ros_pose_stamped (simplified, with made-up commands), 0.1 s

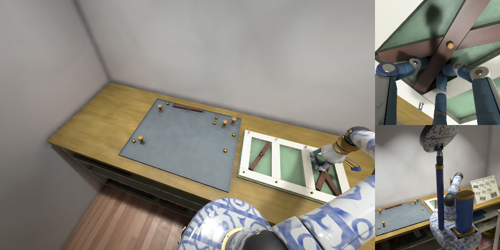R 559 -333 30, 3 -2 -100, -38 93 -3, 21, tips 0 -26 146, 9 13 141, -8 13 141. Base. Camera 12 176 773, 60 21 -78, 33 -94 0
pose: {position: {x: 0.5595, y: -0.3334, z: 0.0301}, orientation: {x: -0.192, y: 0.981, z: -0.014, w: 0.011}}
gripper: {position: 0.0215}
thumb: {thumb_x: 0.0000, thumb_y: -0.0256, thumb_z: 0.1455}
index: {index_x: 0.0089, index_y: 0.0127, index_z: 0.1414}
middle: {middle_x: -0.0079, middle_y: 0.0129, middle_z: 0.1406}
base: {forward: 0.0000, left: 0.0000, turn_left: 0.000}

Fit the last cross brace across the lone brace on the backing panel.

pose: {position: {x: 0.5626, y: -0.3271, z: 0.0518}, orientation: {x: -0.175, y: 0.984, z: -0.014, w: 0.010}}
gripper: {position: 0.0278}
thumb: {thumb_x: 0.0000, thumb_y: -0.0276, thumb_z: 0.1455}
index: {index_x: 0.0169, index_y: 0.0147, index_z: 0.1434}
middle: {middle_x: -0.0159, middle_y: 0.0139, middle_z: 0.1435}
base: {forward: 0.0000, left: -0.0001, turn_left: 0.000}
